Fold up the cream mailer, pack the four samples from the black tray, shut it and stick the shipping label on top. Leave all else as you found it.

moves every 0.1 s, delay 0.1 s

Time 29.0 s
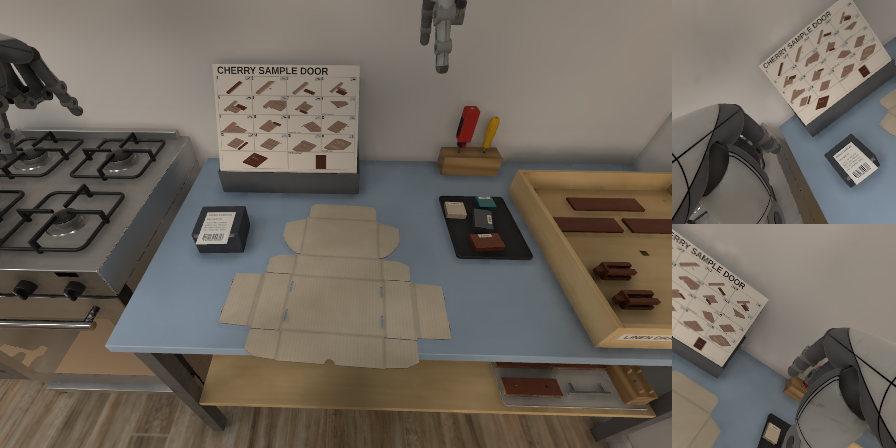C545 R535537381500600500506500600074t509490633i517612634m507547580r489543572e606513313 L401553352500600500494500400073t509510633i517389635m506453581r489457571e351547267

R491506494497498507500e502506501
R486509491496497511500e504509501
R482510488494496515500e506513501
R479511486492495519500e508516501
R475509482491495522500e509519501
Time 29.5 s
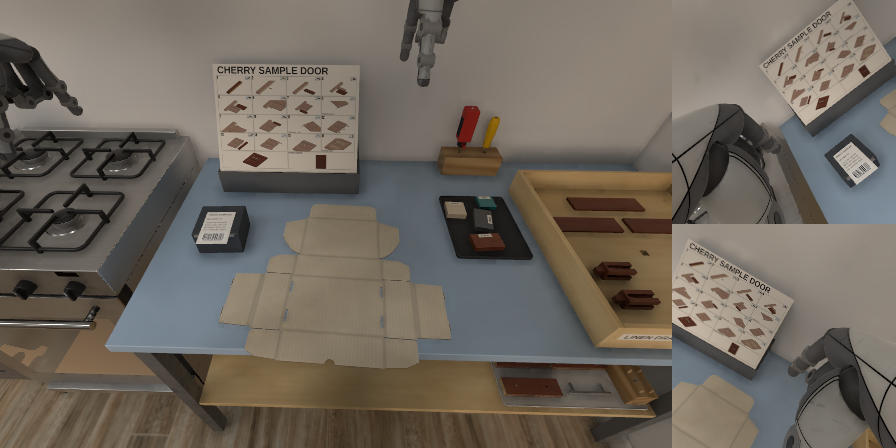C545 R526542375478597489498510599074t509490633i517612634m507547580r489543572e609518313 L401553352500600500494500400073t509510633i517389635m506453581r489457571e351547267

R473506479489496526500e511522500
R472501477487498530500e512524499
R473494476484499534500e515527497
R475485477481501537500e514529497
R481477481478503539500e514531496
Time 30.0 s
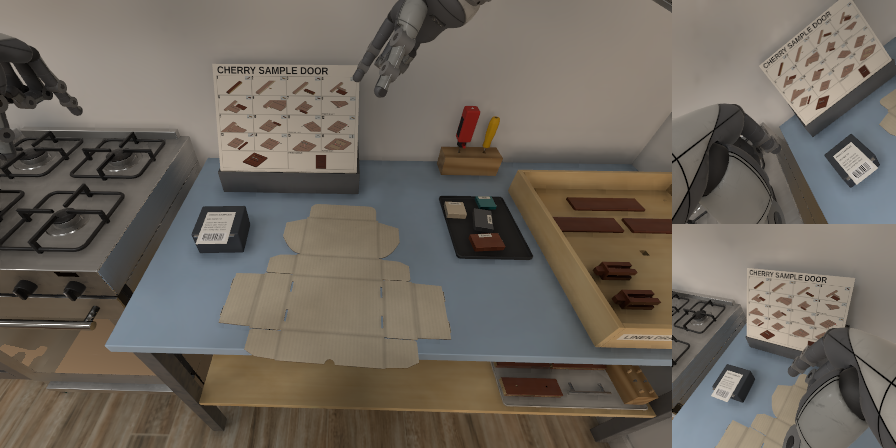C545 R510541364437571469485528595074t509490633i517612634m507547580r489543572e615528312 L401553352500600500494500400073t509510633i517389635m506453581r489457571e351547267

R489470487474506542500e515533494
R499464497471510543500e517534491
R512462509467513544500e519535488
R525463521464516545500e518537487
R538469535461519545500e517535485
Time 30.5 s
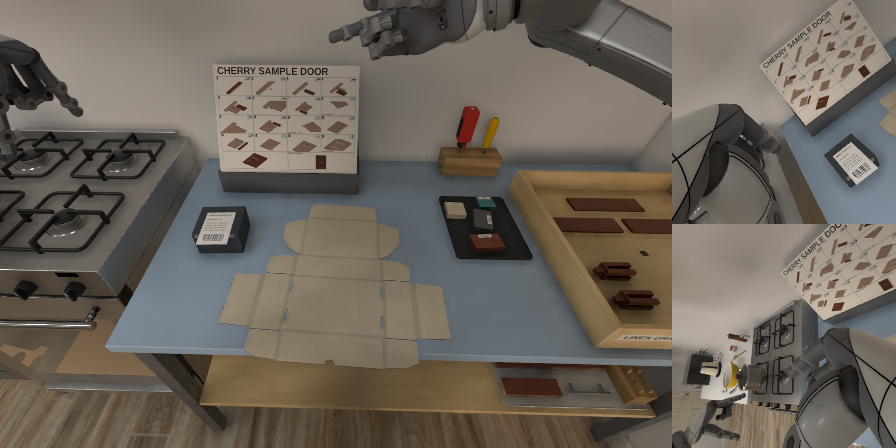C545 R509518365406481471465559573074t509490633i517612634m507547580r489543572e626546306 L401554352500600500494500400073t509510633i517389635m506453581r489457571e351547267

R549478547459521545500e515536484
R557490554458524544500e512532486
R559503556459525540500e509530487
R554514551461526534500
R543522540464525527500e499518498
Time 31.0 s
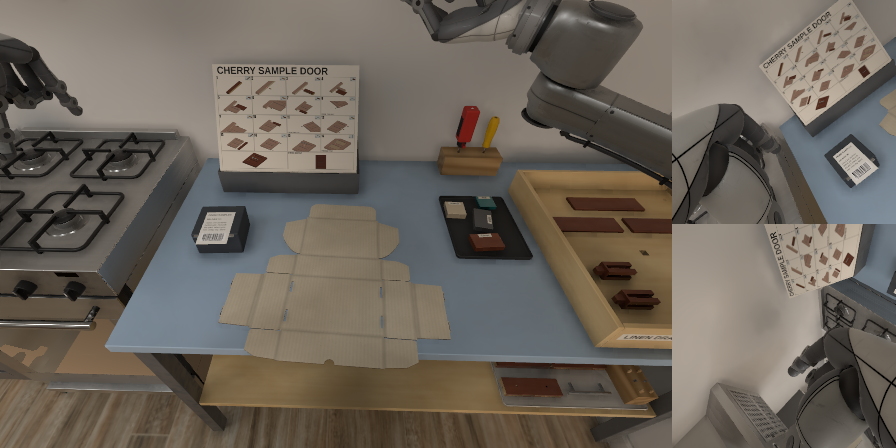C545 R535512393441428536444569546074t509490633i517612634m507547580r489543572e632557300 L401553352500600500494500400073t509510633i517389635m506453581r489457571e351547267

R531526529467523521500e495514503
R520531518469520514500e492513506
R513538509468518509500e491509508
R508549502465516506500e490507509
R506566496460513506500e489510509
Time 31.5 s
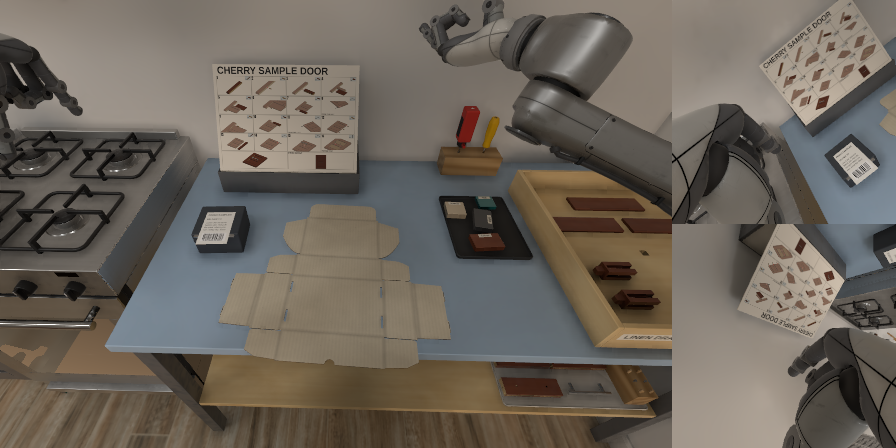C545 R550530407483455588438574526074t509490633i517612634m507547580r489543572e631564300 L401553352500600500494500400073t509510633i517389635m506453581r489457571e351547267

R506585492453511509500e488515508
R506599489450510513500e489518506
R505603485450510517500e490519504
R503601481451512521500e491519502
R501592478453513523500e492519500
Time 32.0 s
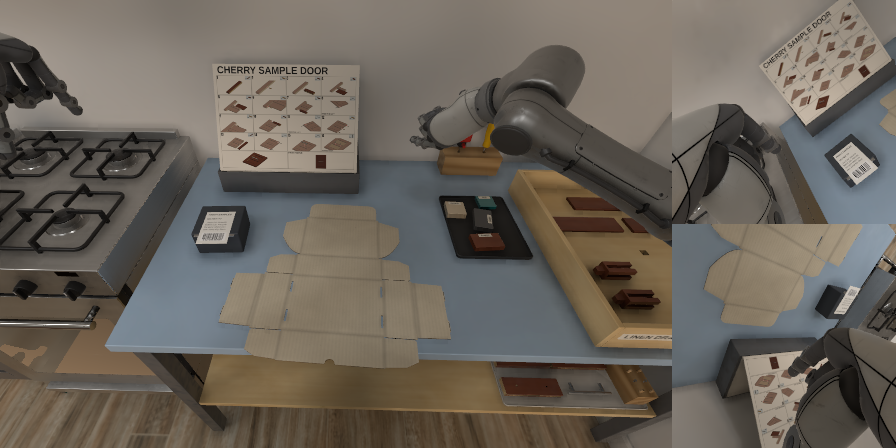C545 R553582402501536593422559478074t509490633i517612634m507547580r489543572e626573302 L401553352500600500494500400073t509510633i517389635m506453581r489457571e351547267

R499582475456515523500e492520499
R497571473459516523500e493521497
R495560472463515521500e494519497
R494549474467514519500e494517497
R494539477471513516500e494515497
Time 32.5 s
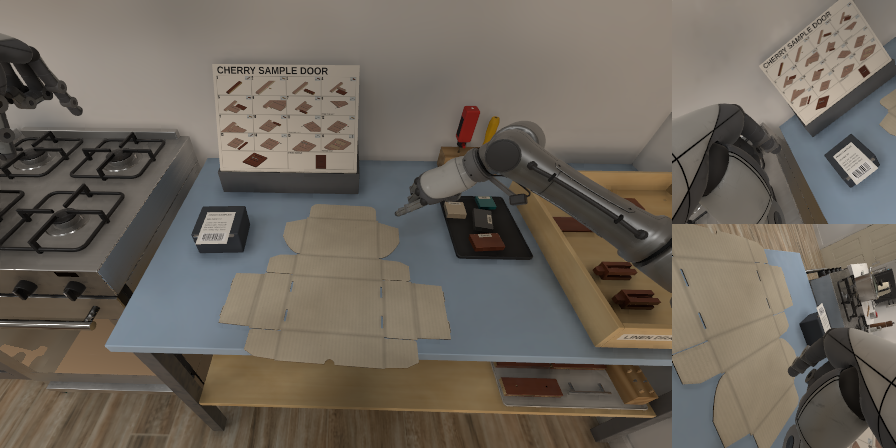C545 R551624387493590543402503479074t509490633i517612634m507547580r489543572e623584300 L401553352500600500494500400073t509510633i517389635m506453581r489457571e351547267

R495530479474512514500e494514497
R495523482479510512500e495511498
R495517486483508509500e496509498
R497512490487506507500e496506500
R498507493492504505500
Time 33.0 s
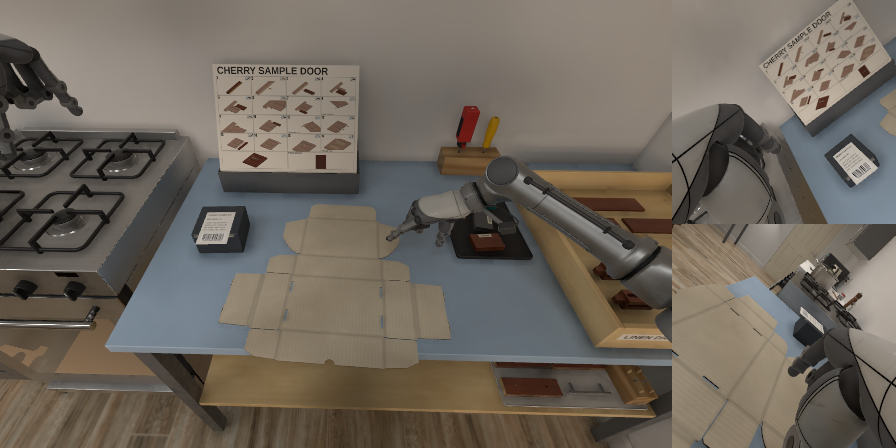C545 R547638376477597506403477502074t509490633i517612634m507547580r489543572e622590298 L401553352500600500494500400073t509510633i517389635m506453581r489457571e351547267

R500503496496502502500
hold
R500499498500500500500
hold
R501499499
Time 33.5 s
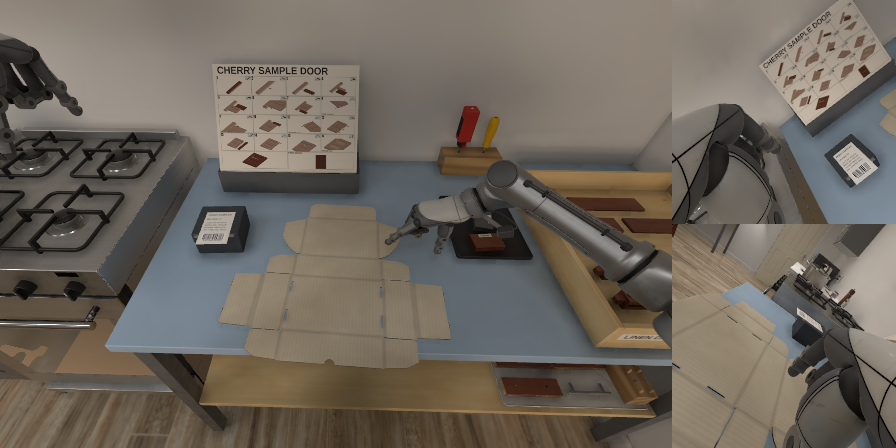C545 R546640375474597501404474506074t509490633i517612634m507547580r489543572e621592297 L401553352500600500494500400073t509510633i517389635m506453581r489457571e351547267

hold
hold
hold
R501498498
hold
R501499499
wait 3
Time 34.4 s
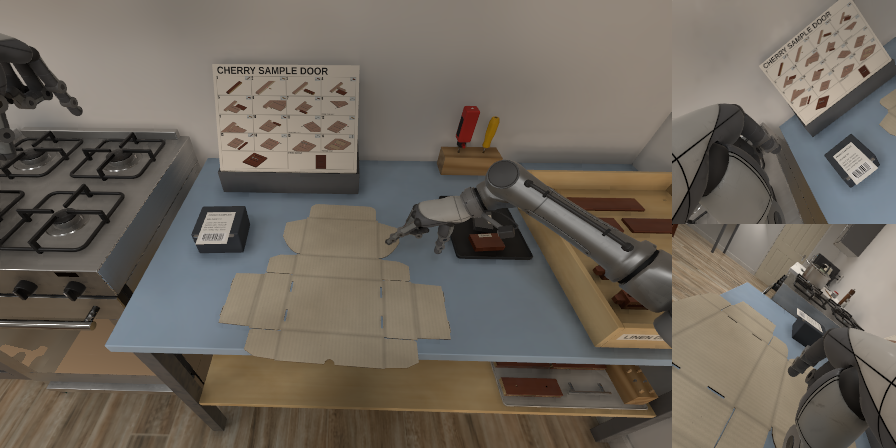C545 R546640375474597502404474506074t509490633i517612634m507547580r489543572e621592297 L401553352500600500494500400073t509510633i517389635m506453581r489457571e351547267

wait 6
Rt500503501i499495502 L509512502501506499500t500497500i499501500
Rt501506501i499490502 L518526507502514498500t501494501i499505501
Rt502509500i500487501 L525538511502520497500t501491500i499507500
Rt502511500i500488500 L530545513503524497500t502490500i500507499
Rt502510500i500491498 L533549514504526496500t502489500i500506499
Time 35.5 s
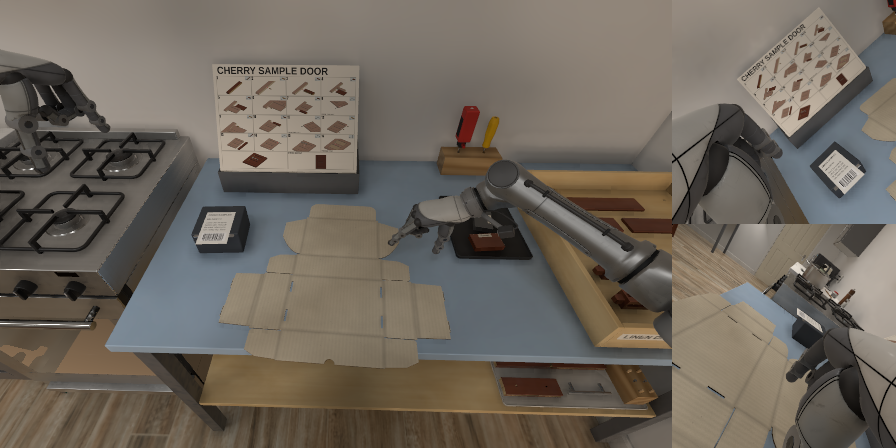C544 R546640375474597502404474506062t510496634i516602636m507547580r489543572e621592297 L408563356503600501476502403064t510504634i516396637m506453581r489457571e352556270

Rt502510498i500491495 L534549514504526496500t502489497i500507499
Rt502510495i500491492 L533549514504526496500t502489494i500508497
Rt502510492i500490490 L534549515504526496500t502490491i500510493
Rt503510490i500496495 L534549515503526496500t502490491i500510490e523541521
Rt501505494i500496496 L533549515503526496500t501496495i500510491
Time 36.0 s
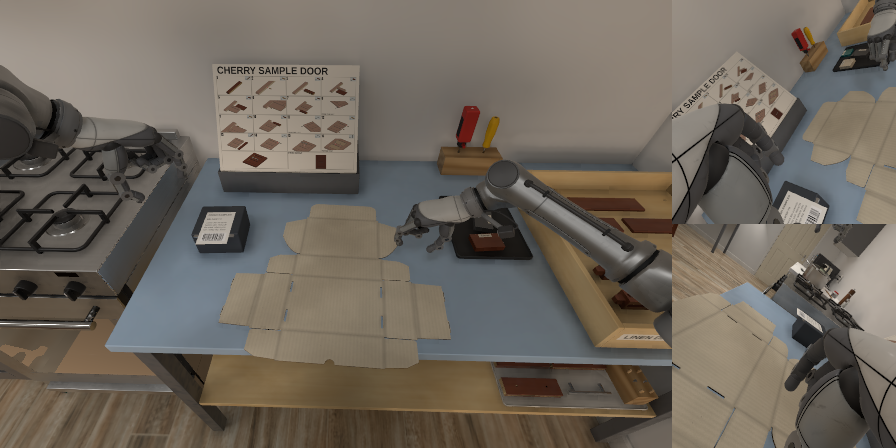C545 R546640375474597502404474506035t513514628i516584626m507547580r489543572e621592297 L427592365512599504431511428037t513485626i516411631m506453581r489457571e361583279

Rt500502496i500497498 L534550515504526496500t501498497i500504495
Rt500501499 L533549515504526496500t500500499i500503498
L533549515504526496500t500499499
Rt500503500 L533549515504526496500t500498500
Rt500501502i501497500 L533549515504526496500t499500503i500502500
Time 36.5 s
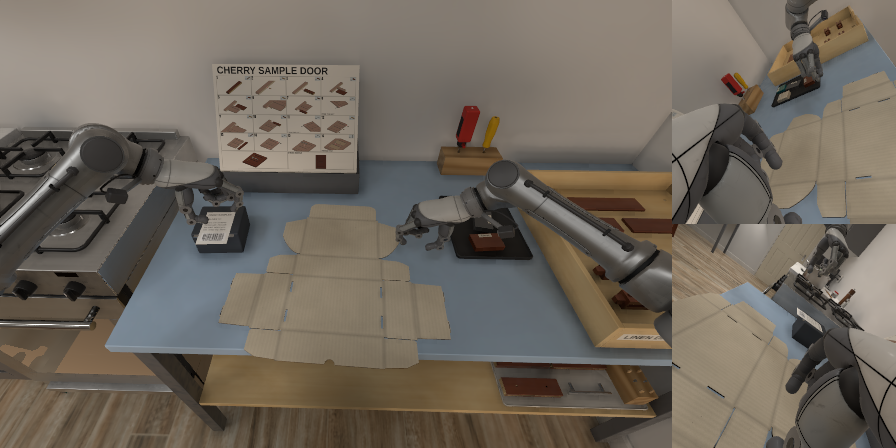C545 R546640375474597502404474506029t514519622i517581623m507547580r489543572e621592297 L443617373520598502408519465030t514482622i516419624m506453581r489457571e373595290

Rt500507500i501491498m500500497r500500497 L532546515504525497500t500494501i501508498m500500497r500500498
Rt500501499i500501500m500501500r500501500 L526536511503520498500t500498499i500501500m500500499r500500501
Rt500503498i500498500m500500499r500500499 L518525507503514499500t500496498i500503499m500500499r500500499
Rt500498499i499505501m500500502r500500502 L508512503502507499500t500501499i499495501m500500501r500500501
L502502500
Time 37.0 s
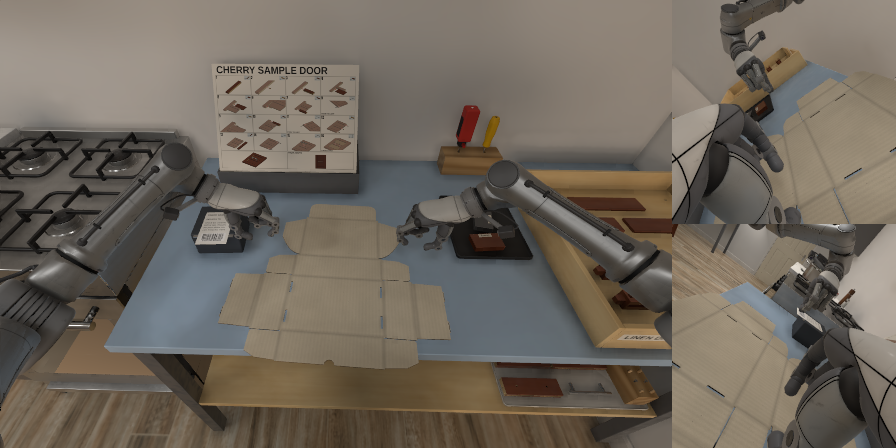C545 R546640374474597502404474506024t515522622i517578623m507547579r489544571e621591296 L458639379525597498403526505024t515478622i517423623m506453579r489457571e391602303

Rr500500501
Lt500501500i500499500
hold
hold
L499499499
R499499499
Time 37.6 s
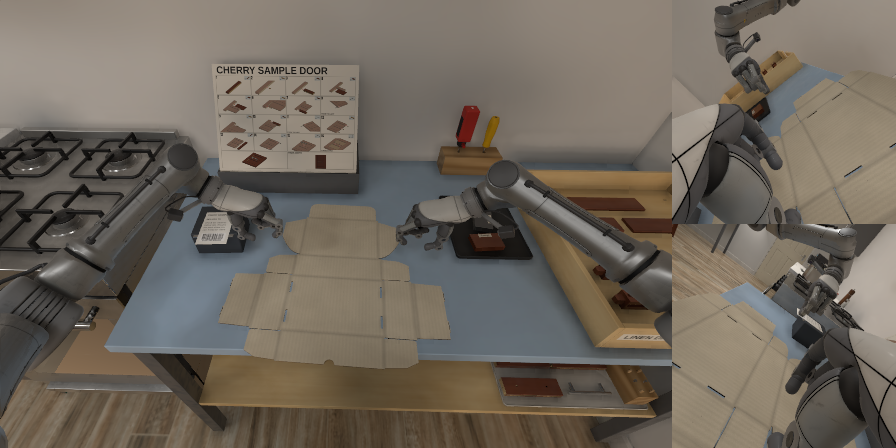C545 R546640375474597502404474506026t515521622i517580623m507547580r489543572e621592297 L458640380526597498404526507027t515479622i517419623m506453580r489457571e393603304

hold
hold
hold
R499508498 L501508499
R497518498 L502518498
R495525498500501500500 L503525498500500501500
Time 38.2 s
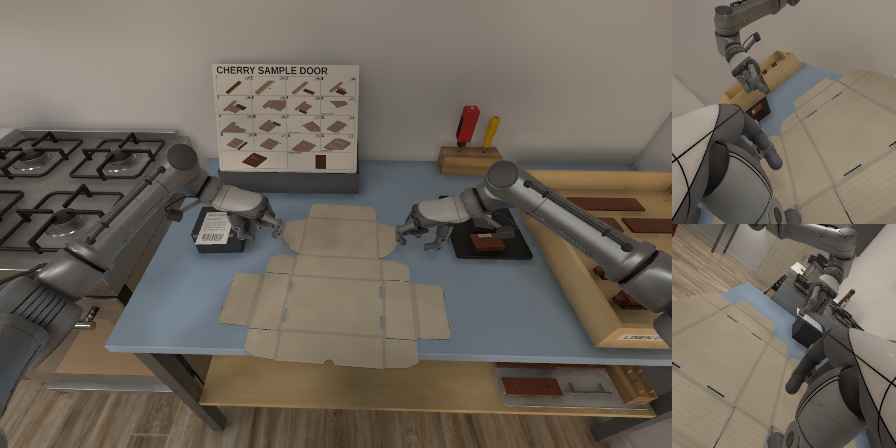C545 R546641375474597502404474506026t515521622i517580623m507547580r489543572e621592297 L458641380526597498404526507027t515479622i517419623m506453580r489457571e393603304

R495526499 L503526499
R496527498 L503527499
R495527498 L503527499
R497527499 L502527498
R498526499 L501526498
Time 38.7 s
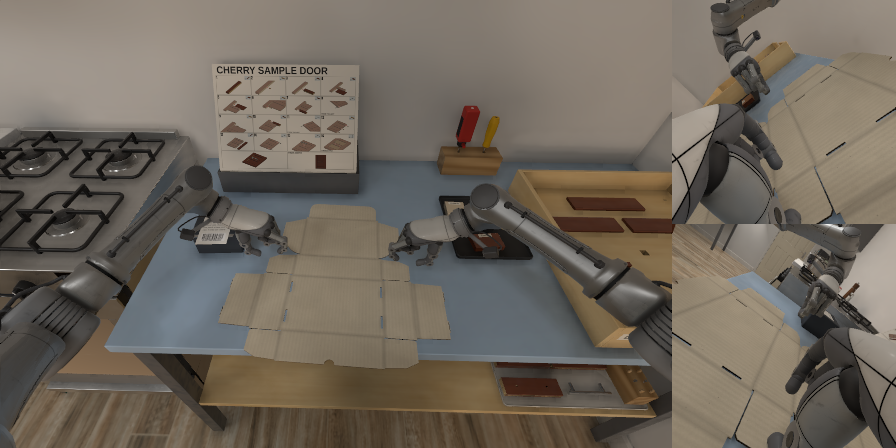C545 R544656374474597502404474507026t515521622i517580623m507547580r489543572e616599296 L460655380525597498403525506027t515479622i517419623m506453580r489457571e397608303

R500519499 L500518499
R500510499 L500510499
R500502499
hold
Rt500499501
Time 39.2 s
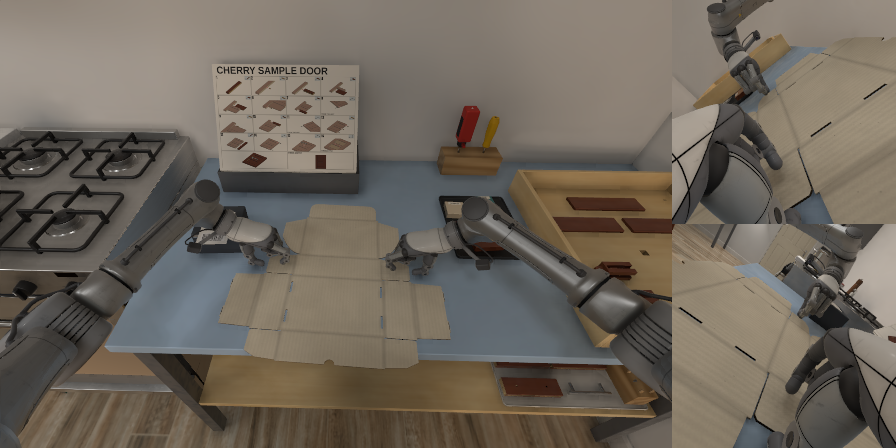C545 R543664375474597502404474507026t515522621i517580623m507547580r489543572e612603296 L460664380525597498403525507027t515479622i517419623m506453580r489457571e400611303

hold
L501500499
R495500499t500499501 L505499499
R491500499 L509499499
R491500499t500499501 L509499499
R493500499e495499505 L506499499
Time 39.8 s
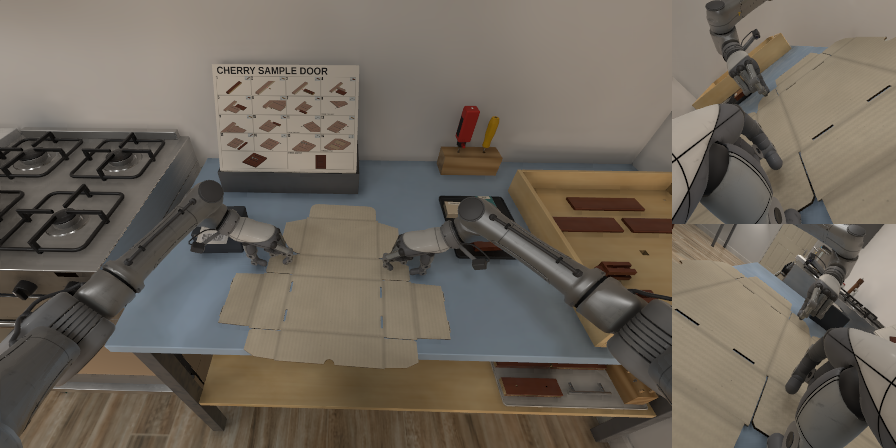C545 R541664375475597502404475507027t515520622i517580623m507547580r489543572e612603297 L462664380525597498403525506027t515479622i517419623m506453580r489457571e401611303

L504499498
R497500500t500502501 L503499499
R501498502t501503501 L505497501
R505495504t501504501 L509495504t501496500
R510492507t501505500 L514491507t501495500
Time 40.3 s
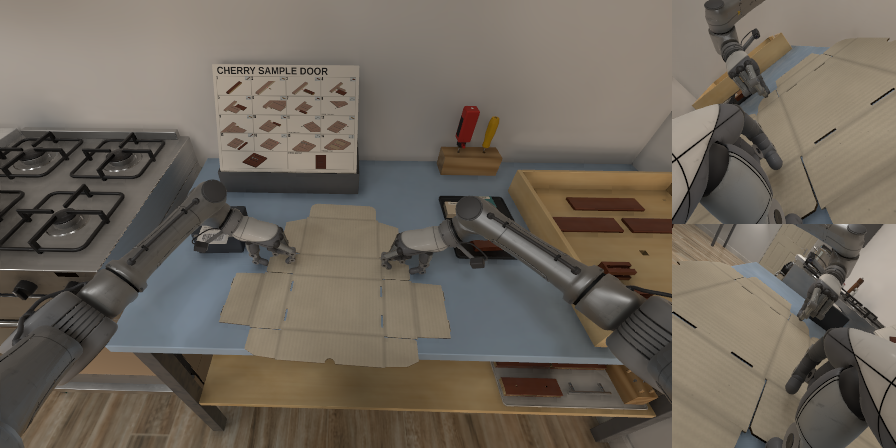C545 R541663375475597502403475507030t514517623i517580623m507547580r489543572e612602298 L464663381525597498403525506030t514483622i517419623m506453580r489457571e402611304

R513489509 L518489509t501494500
R513487510t501507499 L521487510t501493499
R512487510 L521488509
R508487508t502508498 L519488507t502492499
R503487506t502509498 L517488505t502491499
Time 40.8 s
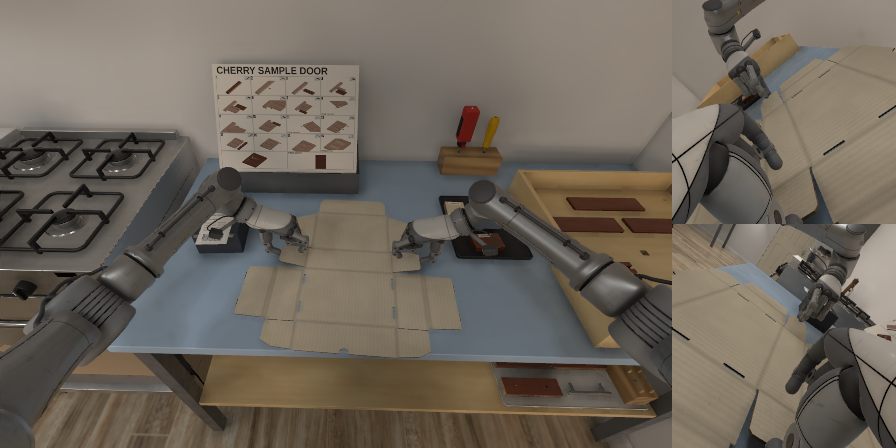C545 R548658381475597502404474507030t514518623i517580623m507547580r489543572e612598300 L473658386524597498403525506031t514483623i517419623m506453580r489457571e408608310

R495485503 L516485502t502490499
R487483501t502509498 L517483499t502489498
R481483500t502509499 L520484497t502488498
R477486501 L524487497
R474490501 L526492496t502490500
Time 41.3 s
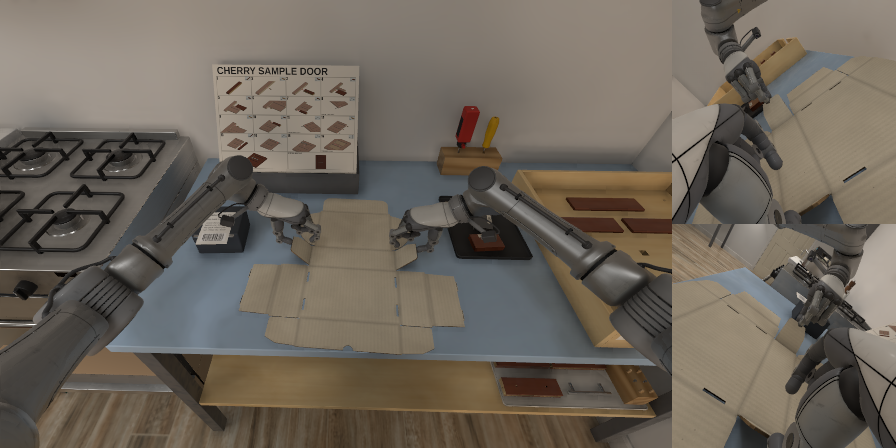C544 R543649383475597502403475507025t515523620i517580623m507547580r489543572e611596303 L481649387524597499403524506025t515477620i517419623m506453580r489457571e411606313

R474496500500500502500t501506501e488500509 L526497496500500498500
R477505499500500506500t500502502 L522506497499500494500t500499502
R481509500501500510500t500499501 L519513497499500490500t499503503
R483511500501500514500t500498501 L516515496499500486500t498508504
R484509500502500516500t499497501 L515511497499499484500t498508502
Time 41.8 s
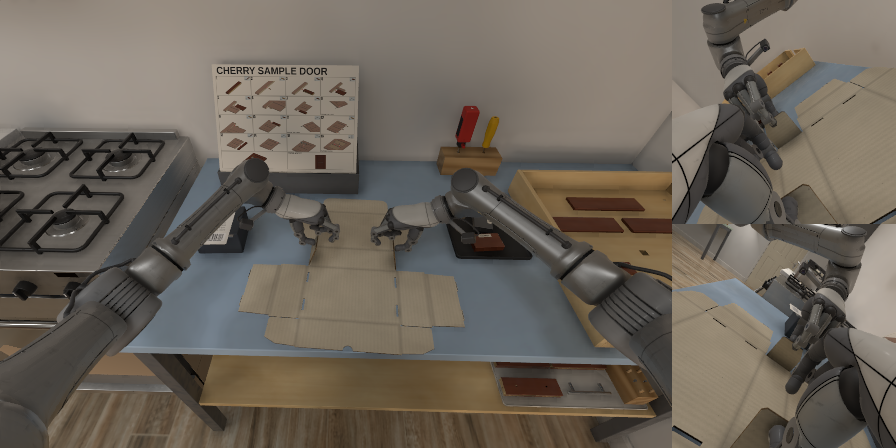C545 R532651383465594502406465507021t516527622i517580623m507547580r489543572e606598304 L492651386533594497406533506019t516471622i517419623m506453580r489457571e416609313

R487509500502500516500t499496501 L512509498499499484500t499507501
R490511499501500514500t499496501 L510511498499500485500t499506501
R492513499501500510500t499496500 L508512498500500489500
R495511499501500506500 L504510498500500494500t499503500
R507496499 L492497499
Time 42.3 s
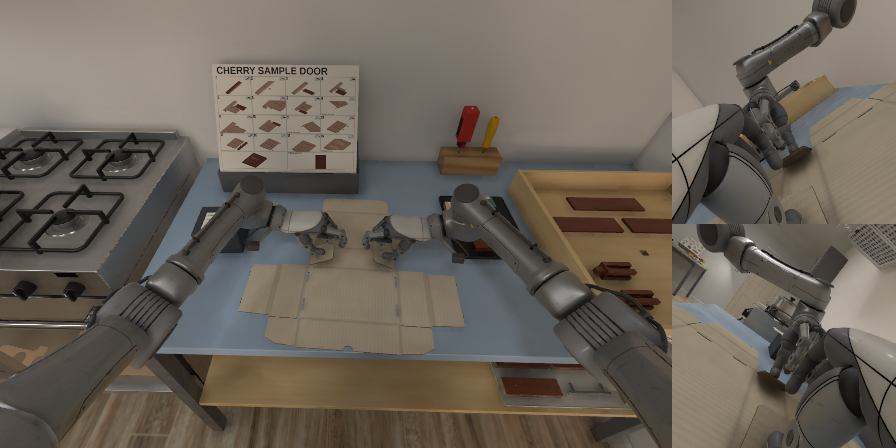C545 R525657383444583504417444506025t515522623i517580623m507547580r489543572e597608302 L499657385555583497417556505027t515479623i517419623m506453580r489457571e424615310

R521481496500500498500t500498500 L478481500500500502500
R534474490500500495500e533486492 L465474496501500505500
R540476483499500493500 L458476490501500507500t500499499
R542484476499500490500t500501500 L455484482500500510500e459493488
R539492469499500489500t500501500 L457492475500500511500e459495483
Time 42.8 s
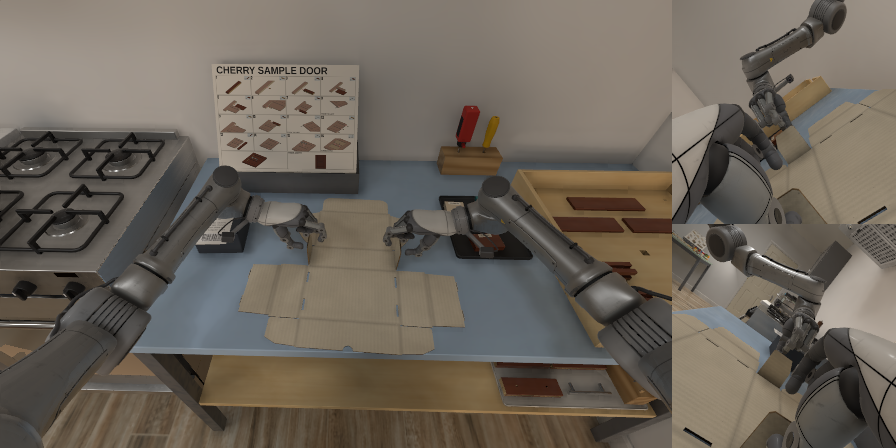C545 R540648379450587504414450506028t515520622i517580623m507547580r489543572e609604298 L483648383549587497413549506028t515480622i517419623m506453580r489457571e413613307

R527501459499500491500 L468501464500500509500t500499500e463502474
R513507451499500492500 L480507454500501508500
R504510448499500493500 L487511448500501507500
R501511447499499494500 L490512447500500506500
R500513446499499494500e522496469 L491513447500500506500
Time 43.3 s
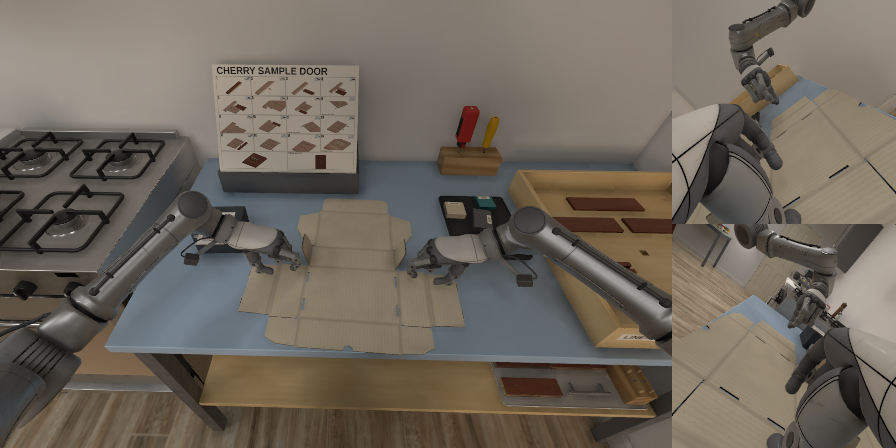C545 R551651356465594503407465507027t515521622i517580623m507547580r489543572e629600280 L469651361534594498406534506027t515479622i517419623m506453580r489457571e392615291

R500512448499500494500 L492512449500501506500
R500510456499500495500 L493510457500501505500
R500508466499499496500 L495507467500500504500
R500504481 L497504482
R500501493 L499502494
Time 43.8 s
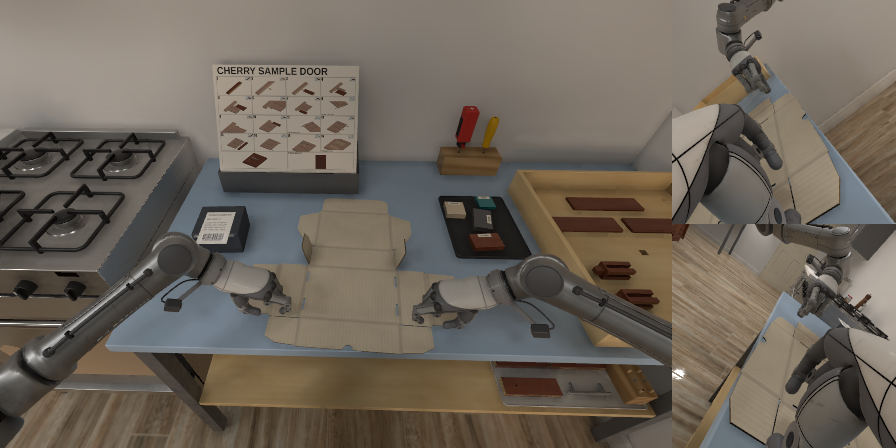C544 R552656334474597502404474507027t515521622i517580623m507547580r489543572e639598266 L466656340525597499403525506027t515479622i517419623m506453580r489457571e381618274

hold
hold
R497509497 L502509496
R495517494 L503517493
R495518494 L503518493
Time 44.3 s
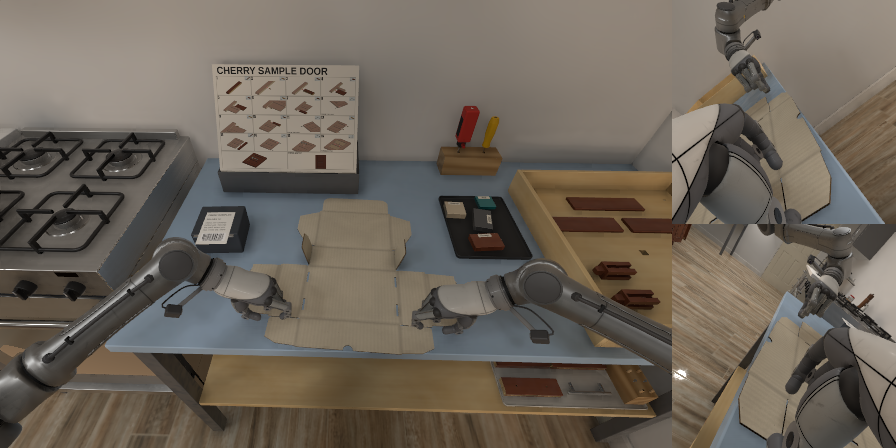C544 R551659332474597502404474507027t515521622i517580623m507547580r489543572e639599264 L466659338525597498403525506027t515479622i517419623m506453580r489457571e381618272

R495513496 L503512496
R493507498 L506507497
R491501499 L509502498
R491500500 L509500498
R493500500 L506500499
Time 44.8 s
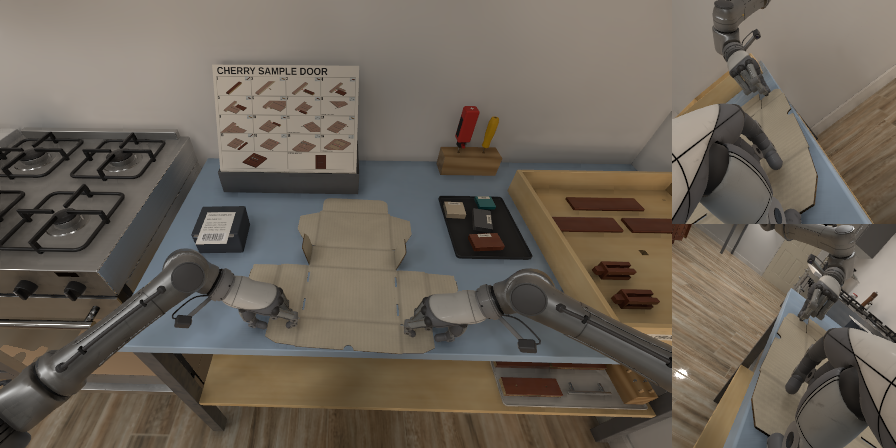C544 R548664331474597502404474507027t515520622i517580623m507547580r489543572e637602264 L469664337525597498403525506028t515480622i517419623m506453580r489457571e383621271

L504500499
R497500500t501504500 Lt501496500
R497498500 L502497500t501495500
R497494500t501506500 L502494500t501494500
R497490500t501507500 L502490499t501492500
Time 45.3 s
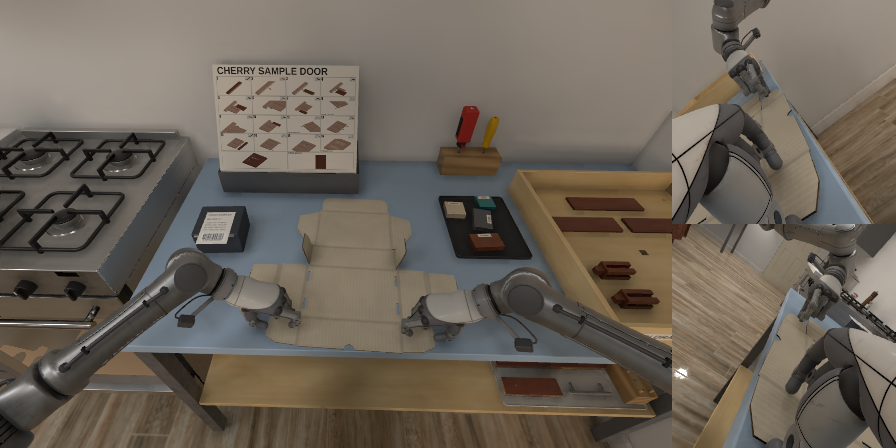C544 R547663331475597502404475507031t514516622i517580623m507547580r489543572e636603265 L470663337525597498403525506032t514484622i517419623m506453580r489457571e384622271

R497486499t501508500 L503486498
R494483499t502509499 L505483498t502490499
R492482499t502510499 L508482499t502489499
R488481500t502512498 L511482499t502488498
R485482500 L515482498
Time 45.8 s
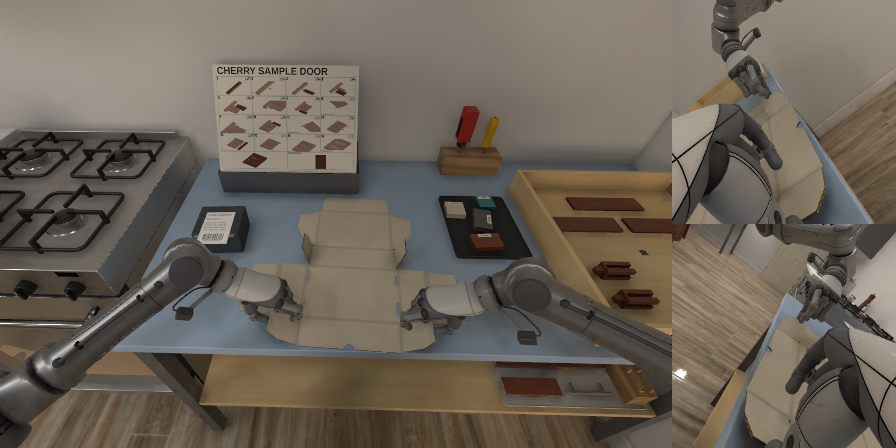C544 R544655332475597502403475507032t514516623i517580623m507547580r489543572e638600267 L472655337524597499403524506031t514483623i517419623m506453580r489457571e383620274

R481484501t502513498 L520483497t502487498
R477487501t502513499 L523487497t502487499
R474491501t502512500 L525492497
R473496500500500502500 L526497496499500498500
R477504500500501506500t500502502 L522505496499500494500t500498501
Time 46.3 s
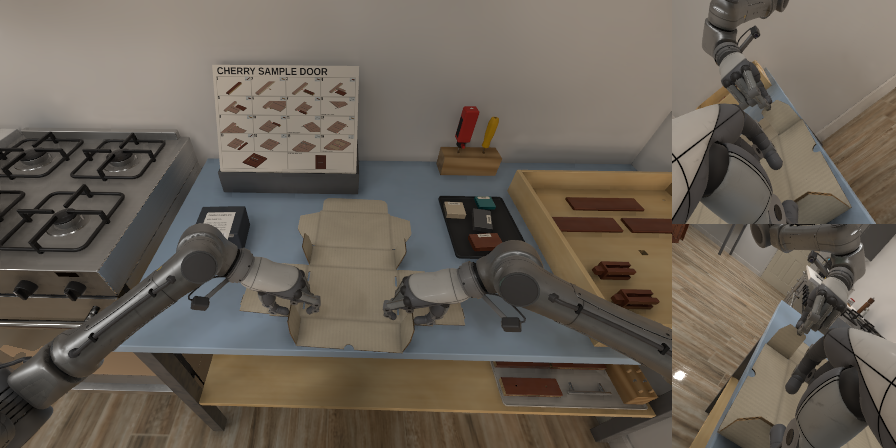C544 R535648333475597502403475507019t516528621i517580623m507547580r489543572e635600272 L482649336524597498403524506019t516471621i517419623m506453580r489457571e387620279

R481509500501500510500t500498501 L518509497500500490500t500501501e515515490
R483511499502500514500t499496501 L516510497500500486500t500503501
R485509500502500516500t499495501 L515509497499500484500t499504501
R488510500501500516500t499495501 L512510498499500484500t499505501
R490511500501500514500t499496500 L510512499499500486500t499505501
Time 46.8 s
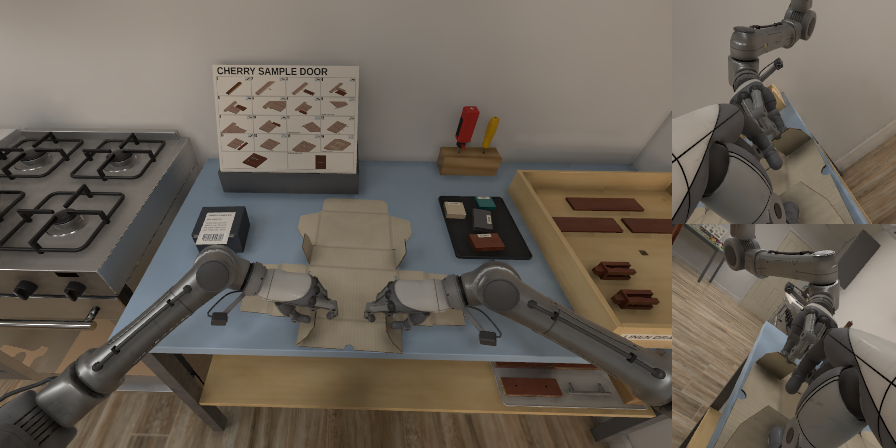C544 R524653333454589503411454506022t515525622i517580623m507547580r489543572e629610270 L493653335545589497411545506022t516474622i517419623m506453580r489457571e394628274

R492513500501500510500t499496500 L507513499499500490500t499505500
R494513500501500506500 L505513499500500494500
R496508499500500503500t500497500 L503508499500500497500t500503500
Lt500503500
hold
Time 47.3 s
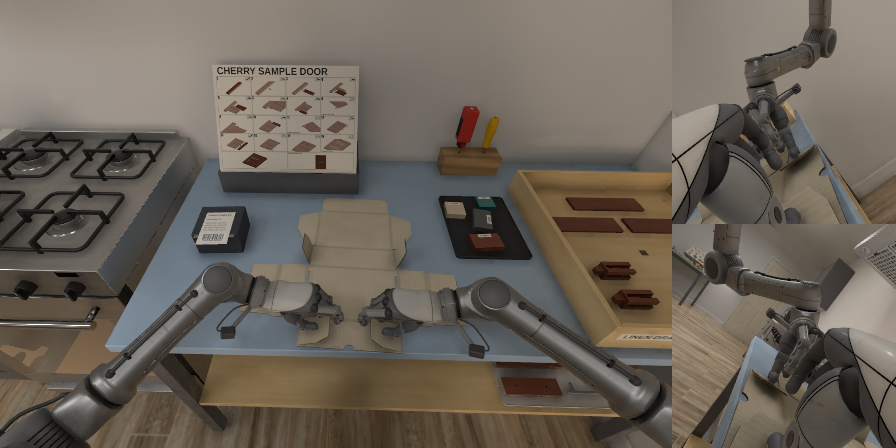C544 R521658333443582504418443506027t515521622i517580623m507547580r489543572e623618265 L496658335556582496418557506027t515479622i517419623m506453580r489457571e399632270

hold
R511488499500500499500 L489488500500500501500
R524477498500500497500 L476477501500500502500
R536474498500500495500e528472497 L464474504501500505500
R543478500500500492500 L457478506501500508500t500499500
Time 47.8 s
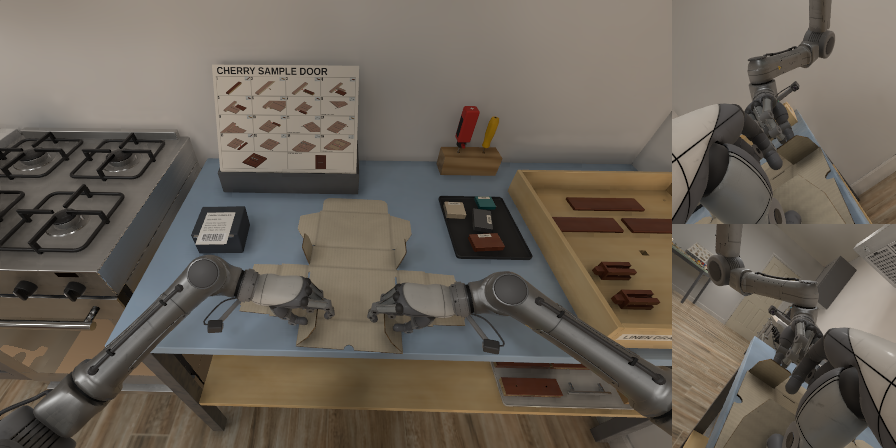C544 R528652333445584504417445506028t515520622i517580623m507547580r489543572e627614264 L489653335554584496416554506028t515481622i517419623m506453580r489457571e395630270

R549485505499500490500t500501500 L453485512501500510500
R550494511498500489500 L452493518500500511500
R546504520499500489500 L457503527500500511500t500499500
R542511527499500490500 L462511534500500510500
R540515531499500491500 L465515537501500509500
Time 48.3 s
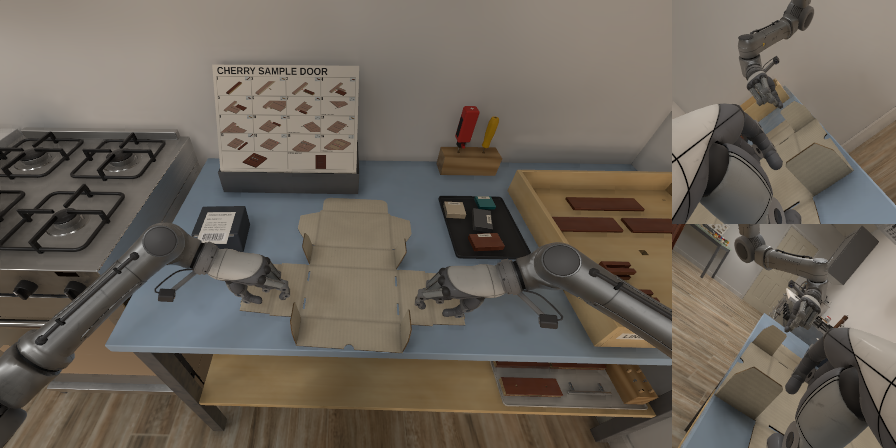C544 R553649340461592503408461507027t515521622i517580623m507547580r489543572e639600265 L465649346538592498408538506027t515480622i517419623m506453580r489457571e382618275

R539517532499500492500 L467516537501500508500
R533521529500500492500 L471520534501500508500
R526525524500500493500e488501522 L478524528501500507500
R513523513 L489523515
R501517504 L499517504
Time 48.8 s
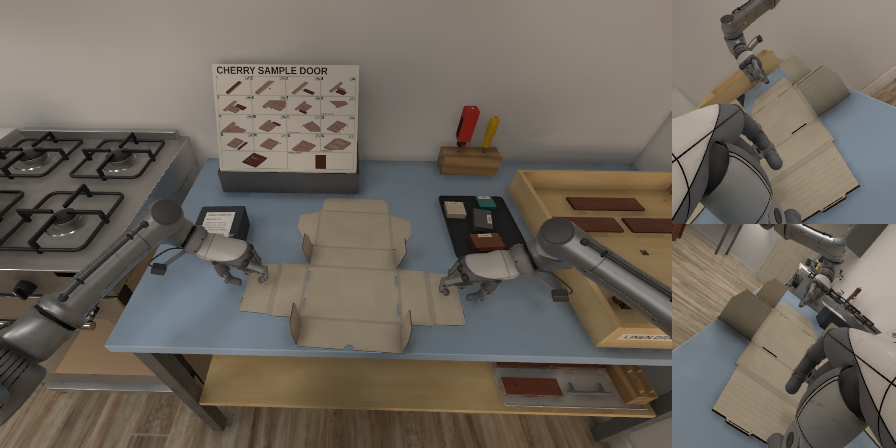C545 R571662355473596501404473507027t515521622i517580623m507547580r489543572e634599274 L449662363526597498404526506027t515479622i517419623m506453580r489457571e385613287

R492509499 L507508498501500501500
R490502499 L510502497
R490500499 L509500498
R493500500 L506500499
R495500500500500500500 L504499500
